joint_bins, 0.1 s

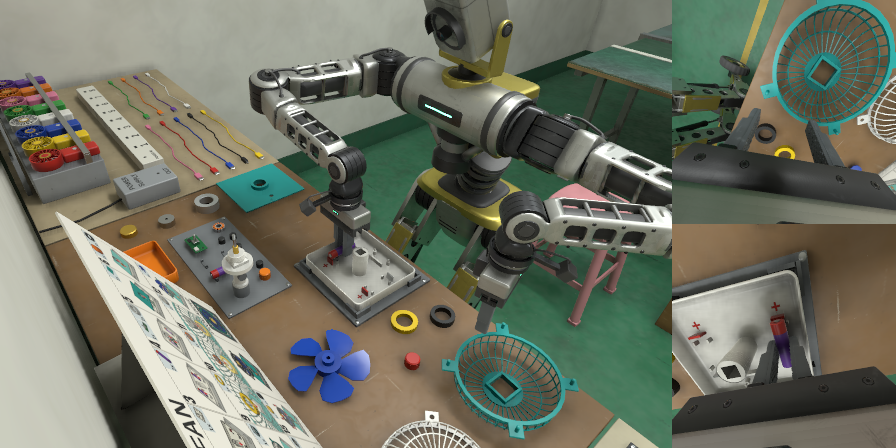R joints 89 19 -101 112 -95 80 93, 340 -17 40, 0 1 -100, 1 -100 -1, 17. L joints 119 89 -120 136 -90 90 -28, 286 324 100, 0 0 -100, 96 27 0, 64. Torso joints 335. Base. Camera 845 585 718, -49 -61 -62, -79 61 2

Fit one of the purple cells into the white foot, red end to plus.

127 128 127 128 127 127 128 1 128 128 128 128 128 128 128 148 128 128 128 128
